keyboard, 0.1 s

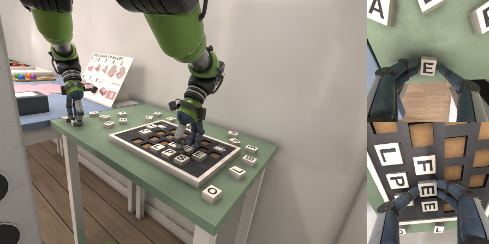R 36 262 531, 1 100 2, 62 -2 79, 31, tips 0 -24 145, 12 24 146, -12 24 146. L -388 273 716, -1 100 1, 67 1 -74, 39, tips 0 29 146, 12 -28 147, -12 -27 147. Base. Camera 296, 3 32 95, 100 -9 0

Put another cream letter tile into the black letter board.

R> x15 index 0 -1 0 L> x1
